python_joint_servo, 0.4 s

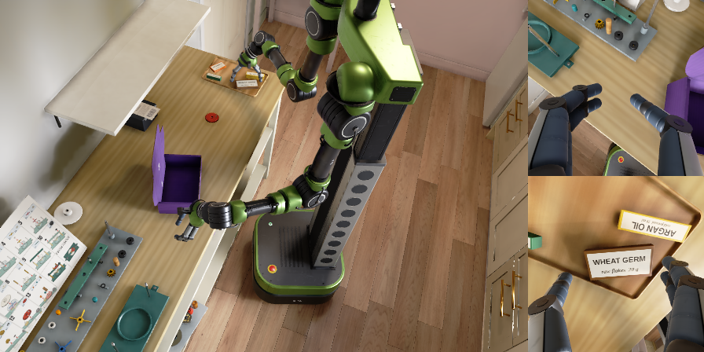R joints 65 4 92 39 -84 106, 324 -578 912, 0 0 -100, -99 -15 0, 126, tips 0 -72 146, 12 71 147, -12 71 147. L joints 24 0 104 48 -83 66, 569 328 1002, 58 10 -81, 18 -98 0, 39, tips 0 29 145, 12 -28 146, -12 -28 146. Torso joints 771. Base. Camera 420 1127 2434, -9 -59 -80, -100 3 9
right.servo_j([1.133, 0.063, 1.602, 0.673, -1.462, 1.850])
right.gripper.move(0.126)
right.move_thumb(0.000, -0.072, 0.146)
right.move_index(0.012, 0.071, 0.147)
right.move_middle(-0.012, 0.071, 0.147)
left.servo_j([0.420, -0.002, 1.815, 0.832, -1.444, 1.145])
left.gripper.move(0.039)
left.move_thumb(0.000, 0.029, 0.145)
left.move_index(0.012, -0.028, 0.146)
left.move_middle(-0.012, -0.028, 0.146)
torso.move(0.771)
base.move(0.000, 0.000, 0.000)

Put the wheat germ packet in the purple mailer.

right.servo_j([1.149, 0.088, 1.480, 0.691, -1.445, 1.717])
right.gripper.move(0.116)
right.move_thumb(0.000, -0.064, 0.148)
right.move_index(0.012, 0.065, 0.149)
right.move_middle(-0.012, 0.066, 0.149)
left.move_thumb(0.000, 0.028, 0.146)
left.move_middle(-0.012, -0.027, 0.146)
